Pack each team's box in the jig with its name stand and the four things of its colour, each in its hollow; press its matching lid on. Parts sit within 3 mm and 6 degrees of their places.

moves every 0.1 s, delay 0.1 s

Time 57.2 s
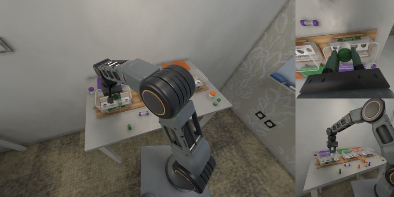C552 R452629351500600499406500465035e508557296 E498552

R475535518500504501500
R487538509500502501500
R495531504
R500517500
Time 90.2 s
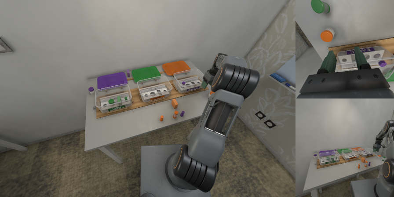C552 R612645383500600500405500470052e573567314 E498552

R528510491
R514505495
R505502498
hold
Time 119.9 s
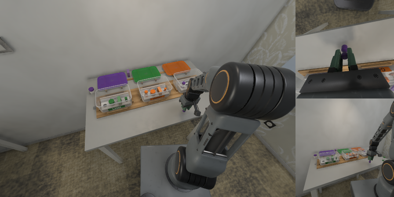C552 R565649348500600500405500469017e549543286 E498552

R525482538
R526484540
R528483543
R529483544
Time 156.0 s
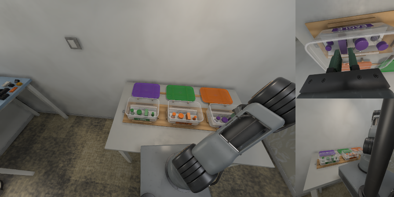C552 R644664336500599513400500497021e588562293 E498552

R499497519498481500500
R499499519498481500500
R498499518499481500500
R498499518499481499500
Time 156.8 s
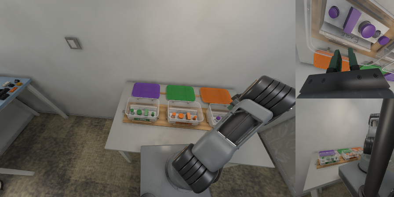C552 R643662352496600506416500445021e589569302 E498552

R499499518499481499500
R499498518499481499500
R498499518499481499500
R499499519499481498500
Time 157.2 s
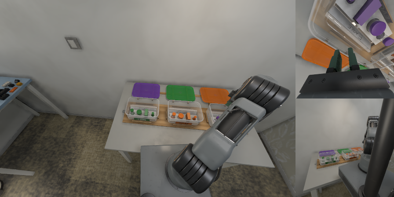C552 R643661359496600503435500424021e590573307 E498552

R499499519499481498500
R499498518500481498500
R499499518500481499500
R499499519500481499500
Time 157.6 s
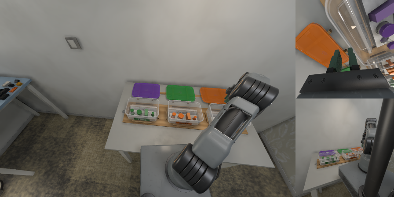C552 R643661367497600502458500409021e589577311 E498552

R499505519499481498500
R499514518500481498500
R500522514500485499500
R500527509500491499500
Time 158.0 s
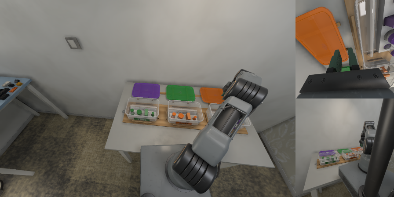C552 R642664374499600500484500401021e590584316 E498552

R500522504500496499500
R499511501
R500502500
hold
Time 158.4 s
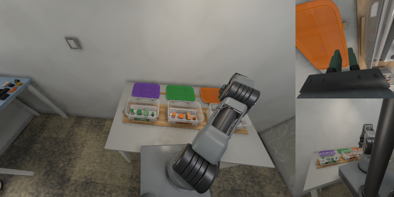C552 R642671376500600500490500400021e590588317 E498552

hold
R501510500
R502519499
R502522499
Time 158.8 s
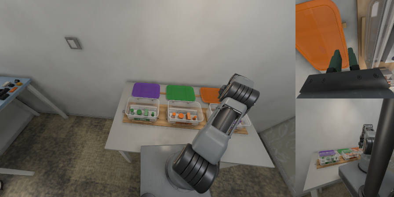C552 R642675376500600500490500401021e591590318 E498552

R501518500
R500513500
R500509500
R500504500
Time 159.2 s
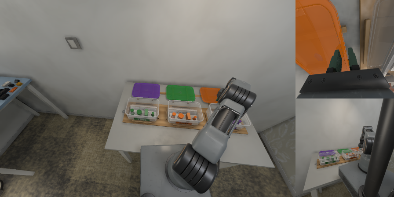C552 R643681376500600500490500401021e592593319 E498552

hold
hold
R500501500500500500485
hold
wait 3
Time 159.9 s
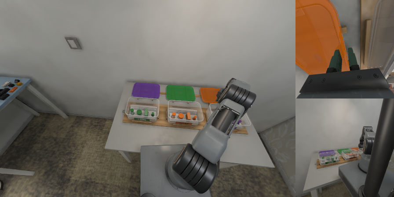C552 R643681376500600501490501401013e592593319 E498552

hold
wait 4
R500488500
R499472499
R495456497
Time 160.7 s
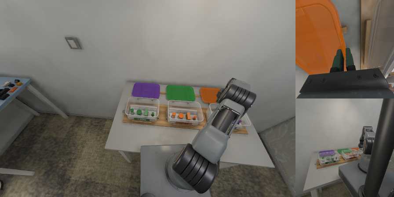C552 R643678376500600500490500401009e591590318 E498552

R488451494
R476456487500500500496
R464467480
R456482475
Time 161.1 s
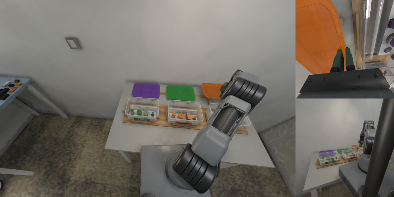C552 R636660372500600501490501401009e584572312 E498552

R452493473499500500500
R450500472
R449501472
R449501472500500500500
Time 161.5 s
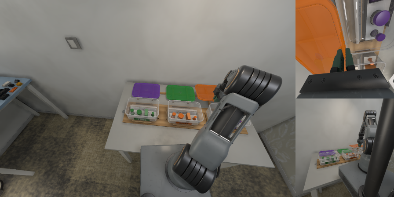C552 R616657361501600500490500401009e572558303 E498552

R450501472
R450502472
R450502473500500499500
R450501473
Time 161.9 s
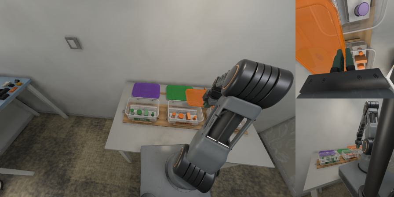C552 R592657348502600500489501401009e561549294 E498552

R450501472
R451501472
R452501474
R459501478499500500500
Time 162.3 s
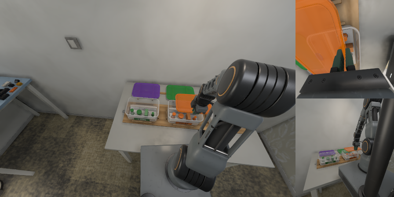C552 R574658338503600500489501401009e551543284 E498552

R470501484
R485500492
R495500497
hold
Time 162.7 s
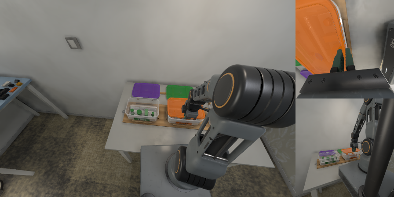C552 R564658332503600500490500401009e548542280 E498552

hold
hold
hold
R500505500
R500509500
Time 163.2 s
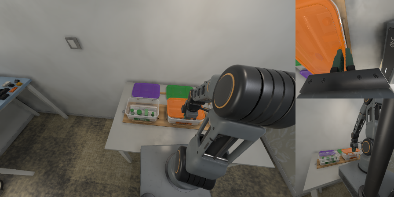C552 R564659332503600500489500401008e548542281 E498552

R500509499
R500505499
R502502498
R503501497
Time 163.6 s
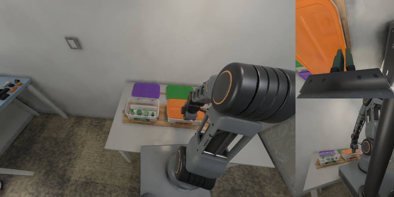C552 R564661332503600500490500401009e549543283 E498552

R504500496
R503500497
R501503499502500501500
R500506500503500501500
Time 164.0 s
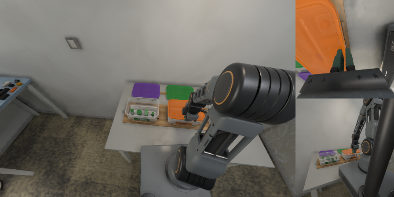C552 R565662330502600500489501401008e550543283 E498552

R500507500504500501500
R500507500504500501500
hold
R500502500
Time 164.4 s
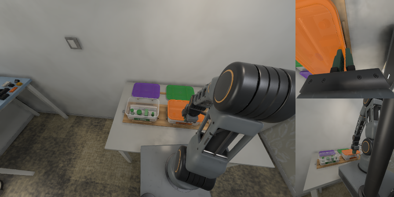C552 R565664330501600505490505401008e550543284 E498552

hold
hold
R500500500500500500510
R500500500500500500509
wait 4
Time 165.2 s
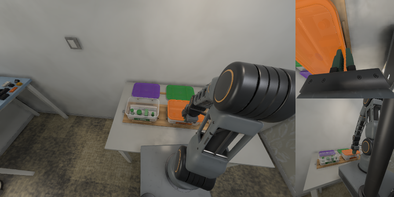C552 R565664330501600505490505401017e550543284 E498552

R500497503
R500492508
R501491518499500501500
R502495531497500501500
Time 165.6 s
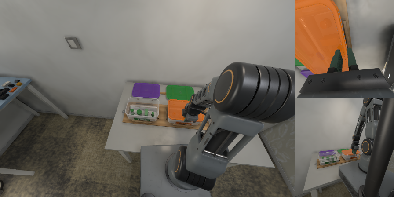C552 R565662333501600505490505401017e550543284 E498552

R503499537497500500500
R502500536497500500500
R501503526
R501509515499500500500
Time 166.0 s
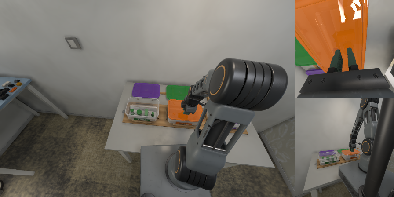C552 R566662347500600501490501401017e552547295 E498552

R501512506
R500511502
R500509501
R500513500
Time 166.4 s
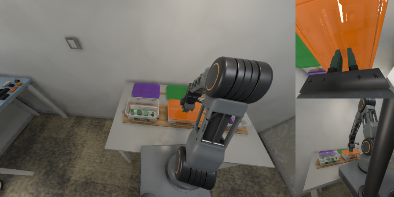C552 R566665350500600500490500401017e553549299 E498552

R500515500
hold
hold
R500501501
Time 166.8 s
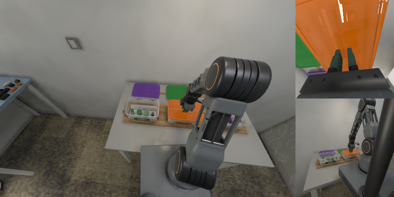C552 R567665350500600500490500401017e553549299 E498552

R500489502500500500503
R501476511
R502471520
R504485533
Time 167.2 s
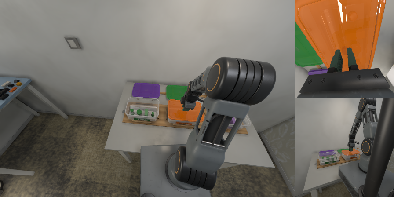C552 R567659352500600500490500401020e552547295 E498552

R505502542
R505512548
R505514549
R505518544
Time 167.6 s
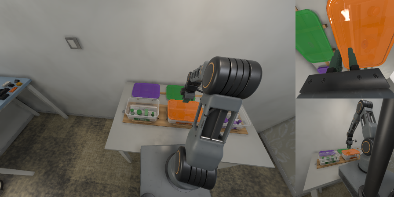C552 R569659370500600500490500401020e554556309 E498552

R504522537
R503524525
R501523514
R501515505
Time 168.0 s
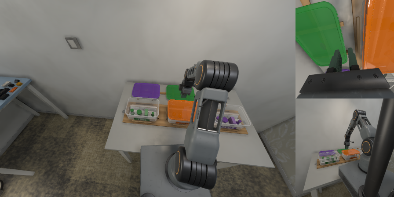C552 R570668383500600500490500401020e555565319 E498552

R500506501
hold
hold
R501510499
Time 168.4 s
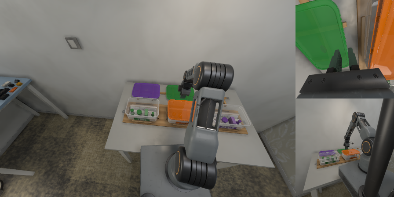C552 R570671384500600500490500401020e556566320 E498552

R502519499
R502523499
R501518500
R500513500
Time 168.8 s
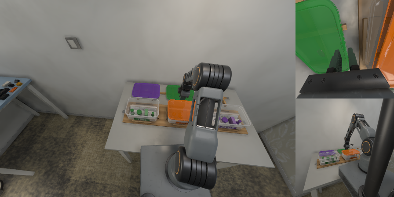C552 R571678383500600500490500401020e557570323 E498552

R500509500
hold
hold
hold
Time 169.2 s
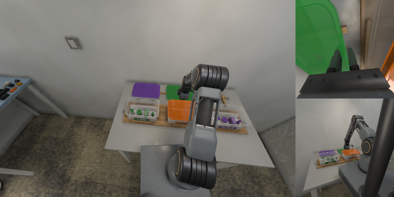C552 R571681384500600501490501401020e557571324 E498552

R500501500500500500486
hold
hold
hold
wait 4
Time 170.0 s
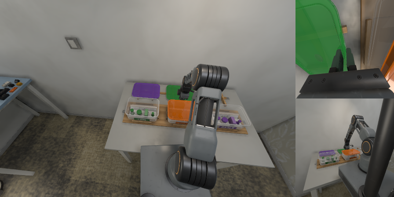C552 R571681384500600501490501401010e557571324 E498552

hold
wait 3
R500487500
R499472499
R495456497
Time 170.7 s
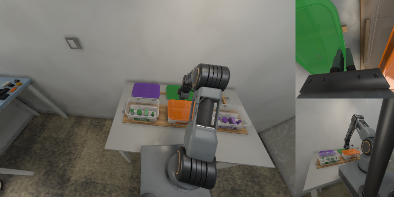C552 R571676383500600501490501401009e556568322 E498552

R489451493
R476456487
R464468480499500500500
R455483476
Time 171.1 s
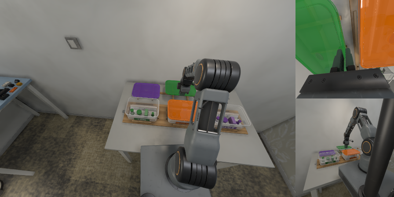C552 R559657377501600500490500401009e551557311 E498552

R452494473
R450500472
R450501472500500499496
R450501473
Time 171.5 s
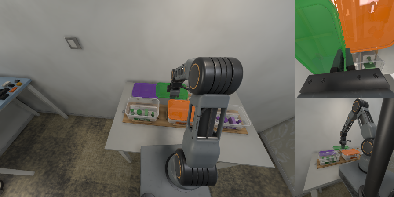C552 R541657367501600500490500401009e542551303 E498552

R450501472
R450501472
R450501472
R450501473500500500500
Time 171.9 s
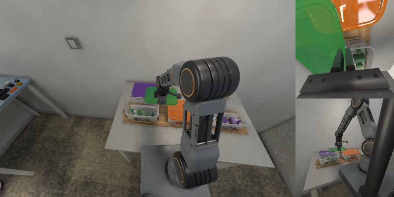C552 R521657355502600500490500401009e534548296 E498552

R450502473
R450502472
R452501473499500500500
R460501478
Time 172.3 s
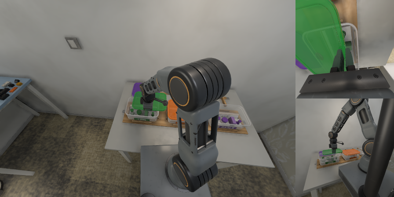C552 R500658344503600500490500401009e527547292 E498552

R470501484
R483501492
R494500497
hold
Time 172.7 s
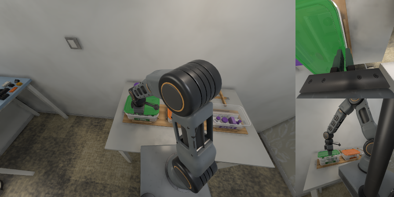C552 R492658340503600500490500401009e524547290 E498552

hold
R500505500501500500500
R500509499502500500500
R500509499
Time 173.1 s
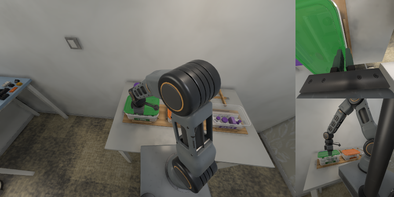C552 R492660339503600501490501401009e523548291 E498552

R500505499
R502502498
R504501497
R504500497
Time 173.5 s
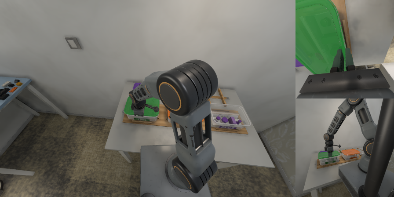C552 R493661339503600501490501401009e523548291 E498552

R503500498
R501503499502500500500
R500506499503500501500
R500507499504500501500
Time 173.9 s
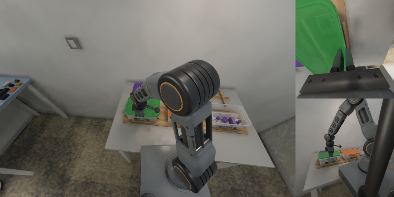C552 R493663338502600503490504401009e523548291 E498552

R500507500504500502500
hold
hold
hold
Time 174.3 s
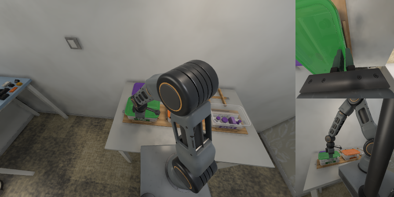C552 R493664338500600507490507401009e523548291 E498552

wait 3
R500500500500500500510
R500500500500500500509
hold
hold
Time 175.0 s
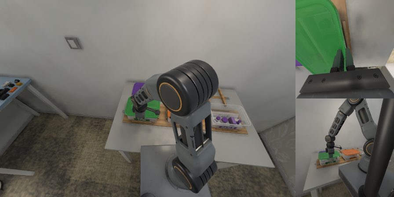C552 R493664338501600507489507401012e523548291 E498552

hold
hold
R500499501
R501495506
R501490512499500500500
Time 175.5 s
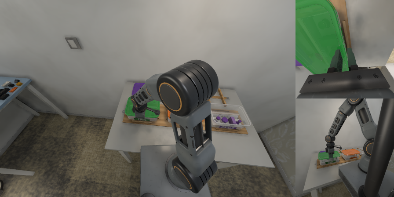C552 R493664338500600507490507401018e523548291 E498552

R502492525497500500500
R502497535496500500500
R502501537496500500500
R502502531497500500500
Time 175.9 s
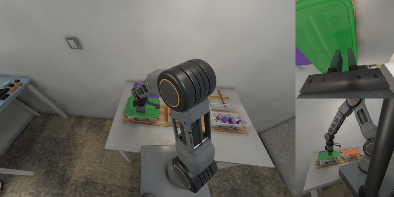C552 R494662349500600503489503401018e523551298 E498552

R502506520498500500500
R501510511
R500511504
R500510501
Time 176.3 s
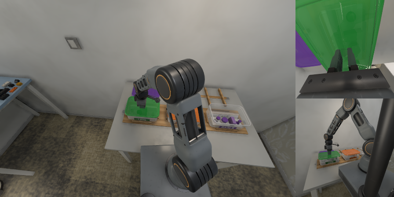C552 R494665357500600500490500401018e522555303 E498552

R500511500
R500514500
R500514500
hold
